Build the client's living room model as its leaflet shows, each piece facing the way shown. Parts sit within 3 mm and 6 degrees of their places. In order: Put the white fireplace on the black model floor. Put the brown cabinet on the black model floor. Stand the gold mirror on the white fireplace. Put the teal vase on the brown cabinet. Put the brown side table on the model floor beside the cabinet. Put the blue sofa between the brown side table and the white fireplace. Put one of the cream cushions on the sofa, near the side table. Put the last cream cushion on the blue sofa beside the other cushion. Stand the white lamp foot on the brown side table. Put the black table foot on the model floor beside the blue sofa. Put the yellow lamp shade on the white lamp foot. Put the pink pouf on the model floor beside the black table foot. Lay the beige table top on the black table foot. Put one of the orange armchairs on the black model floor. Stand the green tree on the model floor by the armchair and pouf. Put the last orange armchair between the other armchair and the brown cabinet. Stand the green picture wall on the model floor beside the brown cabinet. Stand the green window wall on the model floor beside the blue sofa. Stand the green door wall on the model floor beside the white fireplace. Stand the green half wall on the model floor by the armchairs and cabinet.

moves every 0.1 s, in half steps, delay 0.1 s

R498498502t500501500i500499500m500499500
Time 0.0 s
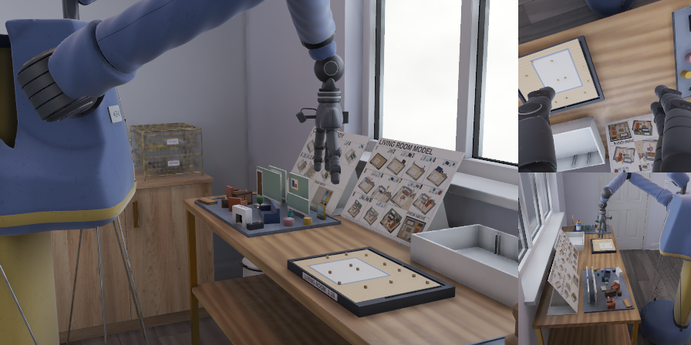C510 R544568628500600500493500600152t500408677i515590678m485590678e515449528

R498496502t500509500i500491500m500491500
R498492502t500512500i500488500m500488500
Rt500511500i500489500m500489500
Rt500509499i500490499m500490499
Rt500507500i500489500m500489500
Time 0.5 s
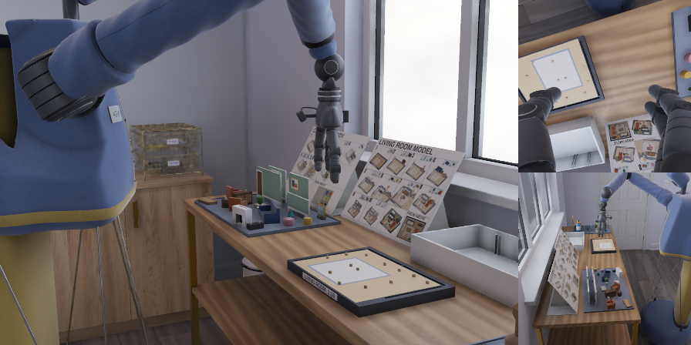C510 R544568628500600501493499600136t500420677i515578679m485578679e514449528

Rt500506500i500489500m500489500
Rt500506500i500489500m500489500
Rt500507500i500489500m500489500
R496496502t500507500i500489500m500489500
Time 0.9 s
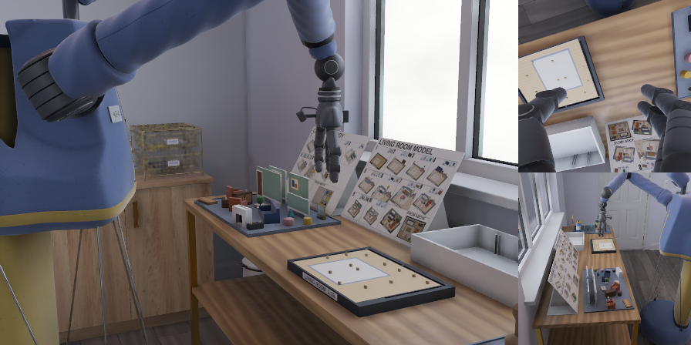C510 R544568628500600501493499600115t500428677i515566678m485566678e515449528

R494494504t500508500i500489500m500489500
Rt500508500i500489500m500489500
Rt500509500i500488500m500488500
Rt500509500i500488500m500488500
